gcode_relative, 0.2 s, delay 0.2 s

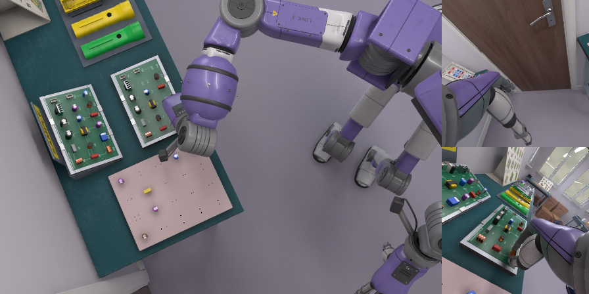R 405 -533 822, -2 -4 -100, -56 -83 4, 4, tips 15 32 124, 16 59 126, 7 44 65, -10 42 58. L 502 19 1020, 0 0 -100, -100 0 0, 96, tips 15 12 123, 21 -106 124, 4 -106 125, -13 -107 122. Base. Camera 639 -280 2048, -18 -9 -98, -53 85 2

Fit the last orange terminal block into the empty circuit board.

T1 G91 G1 X0.0 Y-0.7 Z-2.0 A0.0 B0.0 C0.0 S0.0
